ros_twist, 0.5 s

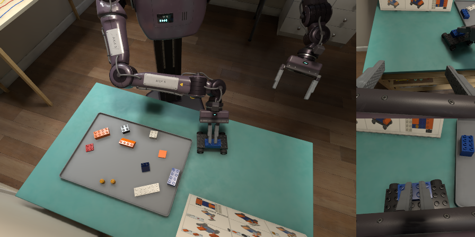R 577 74 67, 75 -17 -63, -24 -97 -2, 12. L 492 391 200, 61 -46 -64, -61 -80 0, 110. Base. Camera 883 -130 807, -50 10 -86, 20 98 0

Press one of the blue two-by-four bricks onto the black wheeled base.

right_twist: {linear: {x: -0.003, y: -0.003, z: -0.012}, angular: {x: 0.01, y: 0.02, z: 0.00}}
right_gripper: {position: 0.012}
left_twist: {linear: {x: 0.000, y: 0.000, z: 0.000}, angular: {x: 0.00, y: 0.00, z: 0.00}}
left_gripper: {position: 0.110}
cmd_vel: {linear: {x: 0.000, y: 0.000}, angular: {z: 0.000}}
